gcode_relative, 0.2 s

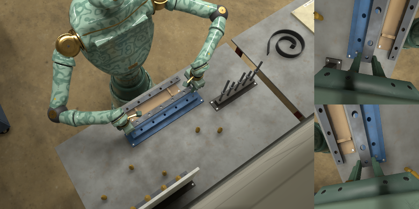R 422 -192 92, -1 16 -99, 100 1 0, 30. L 421 195 92, -1 -17 -99, -100 0 1, 30. Base. Camera 868 -253 1394, -33 17 -93, 55 83 -4

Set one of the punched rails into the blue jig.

T1 G91 G1 X22.7 Y1.1 Z2.5 A0.1 B0.0 C-0.2 S0.0
T2 G91 G1 X23.4 Y1.4 Z2.5 A0.0 B0.0 C0.0 S0.4
